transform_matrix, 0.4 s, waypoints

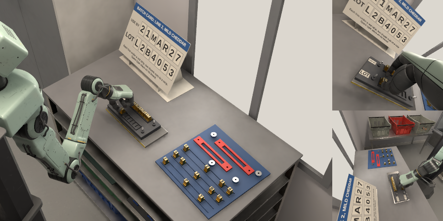R 596 -14 855, 3 -2 -100, 87 -50 4, 8, tips 20 37 149, 21 76 150, 8 52 84, -13 49 77. Camera -517 -743 2249, 62 28 -73, 42 -91 0
matrix: 0.499 0.866 0.031 0.596 0.867 -0.498 -0.017 -0.014 0.001 0.035 -0.999 0.855; gripper: 0.008; thumb: 0.020 0.037 0.149; index: 0.021 0.076 0.150; middle: 0.008 0.052 0.084; ring: -0.013 0.049 0.077

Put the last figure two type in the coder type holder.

matrix: 0.502 0.864 0.024 0.581 0.865 -0.502 -0.016 -0.067 -0.002 0.029 -1.000 0.892; gripper: 0.007; index: 0.021 0.075 0.150; middle: 0.008 0.052 0.089; ring: -0.013 0.048 0.079
